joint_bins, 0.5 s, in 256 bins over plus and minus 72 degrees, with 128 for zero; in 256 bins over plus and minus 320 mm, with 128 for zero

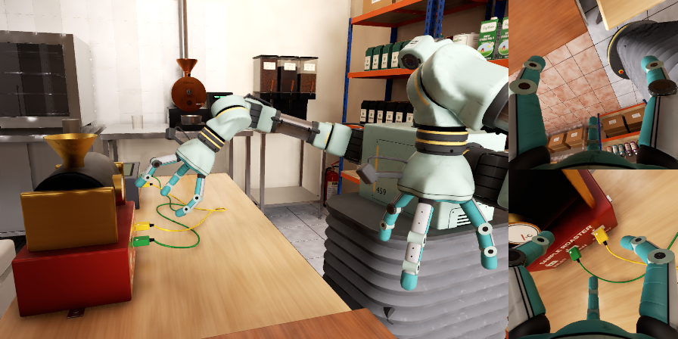R joints 108 28 -95 99 -144 98 24, 642 -129 976, 65 -7 -76, -73 -34 -59, 100, tips 0 -69 144, 46 27 147, -45 26 146. L joints 106 64 -70 127 -121 146 -79, 334 307 986, 0 0 -100, 0 -100 0, 142, tips 0 82 147, 71 -41 147, -71 -41 147. Torso joints 223. Base. Camera 724 638 1209, -35 -91 -22, -93 36 1

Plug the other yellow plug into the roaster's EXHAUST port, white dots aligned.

136 130 130 140 131 137 131 160 128 131 129 128 128 128 128 128 128 128 128 128 128 128 128 128 255 128 128 128 128 128 128 128 128 128 128 128 128 128
